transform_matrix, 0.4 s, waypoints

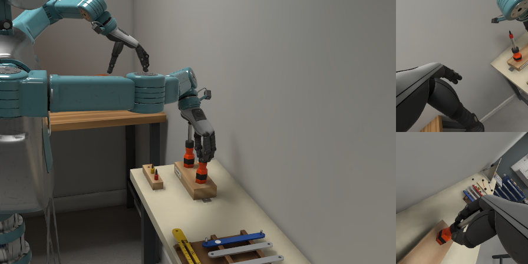R 559 -106 119, 0 -1 -100, 15 -99 1, 18, tips 15 30 124, 24 64 125, 6 63 125. L 420 246 292, 0 0 -100, -100 0 0, 96, tips 15 12 123, 21 -106 124, 4 -106 125. Base. Camera 91 -1351 705, 32 88 -36, 94 -33 3
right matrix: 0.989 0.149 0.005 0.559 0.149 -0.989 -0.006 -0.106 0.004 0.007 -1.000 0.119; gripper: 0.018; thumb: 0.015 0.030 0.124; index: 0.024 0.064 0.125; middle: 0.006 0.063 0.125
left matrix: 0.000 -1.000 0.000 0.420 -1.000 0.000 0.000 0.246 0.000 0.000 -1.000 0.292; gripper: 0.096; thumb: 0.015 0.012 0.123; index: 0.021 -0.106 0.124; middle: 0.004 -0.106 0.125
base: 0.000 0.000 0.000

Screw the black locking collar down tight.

right matrix: 0.985 0.174 -0.001 0.560 0.173 -0.985 -0.010 -0.107 -0.003 0.010 -1.000 0.119; gripper: 0.016; thumb: 0.014 0.030 0.124; index: 0.025 0.064 0.125; middle: 0.006 0.064 0.125
